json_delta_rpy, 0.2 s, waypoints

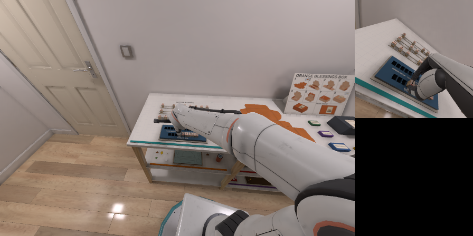R 472 288 58, -1 -1 -100, 99 15 -1, 6, tips 22 47 176, 22 84 178, 9 64 89, -15 61 79, -31 60 72. Base. Camera 19 179 633, 69 19 -70, 27 -96 0

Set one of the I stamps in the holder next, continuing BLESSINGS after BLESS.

{"arm": {"position": {"x": 0.6, "y": -0.1, "z": -9.7}, "rotation": {"roll": 0.0, "pitch": -0.1, "yaw": 0.0}, "grip": 0.00, "thumb": {"thumb_x": 1.3, "thumb_y": 9.7, "thumb_z": -2.7}, "index": {"index_x": 1.4, "index_y": -9.4, "index_z": -3.0}, "middle": {"middle_x": -0.1, "middle_y": 0.0, "middle_z": -0.2}, "ring": {"ring_x": -0.4, "ring_y": 0.5, "ring_z": -0.3}, "little": {"little_x": 0.7, "little_y": -0.1, "little_z": -0.1}}, "base": {"forward": 0.0, "left": 0.1, "turn_left": 0.0}}
